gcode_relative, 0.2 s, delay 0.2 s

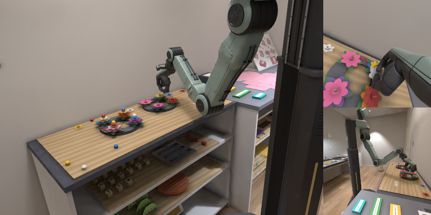R 386 -541 81, 0 0 -100, 48 -88 0, 2, tips 22 41 129, 24 69 131, 8 54 76, -14 51 67. Base. Camera 324 800 514, 6 -93 -37, -100 -4 -6

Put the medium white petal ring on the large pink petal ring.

G91 G1 X37.3 Y11.0 Z-1.8 A0.1 B0.3 C0.2 S0.0
